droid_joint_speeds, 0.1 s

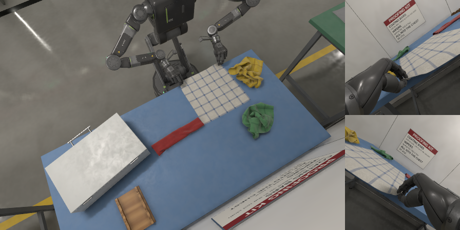R joints 48 59 -91 136 -27 -70 97, 403 -157 865, 53 12 -84, 83 9 54, 0, tips 15 42 124, 25 55 126, 6 55 126, -10 40 62, -22 40 57. L joints 77 55 -124 136 -26 -78 114, 401 160 865, 53 -12 -84, -84 8 -54, 0, tips 15 -41 123, 24 -54 126, 6 -55 126, -10 -42 61, -21 -40 56. Torso joints 288. Base. Camera 1040 -474 2019, -36 13 -92, 47 88 -6

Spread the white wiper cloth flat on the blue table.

[0.04, 0.07, -0.13, 0.11, -0.08, -0.07, 0.06, 0.81, 0.002, -0.075, -0.002, -0.008, 0.076, -0.006, 0.003, 0.068, -0.003, 0.000, 0.000, 0.000, 0.003, 0.002, 0.017, -0.05, 0.06, -0.06, 0.08, -0.11, -0.05, 0.00, 0.80, 0.003, 0.059, -0.002, -0.004, -0.061, -0.005, 0.003, -0.055, -0.001, 0.000, 0.000, 0.000, -0.003, 0.010, 0.004, -0.005, 0.000, 0.000, 0.00]
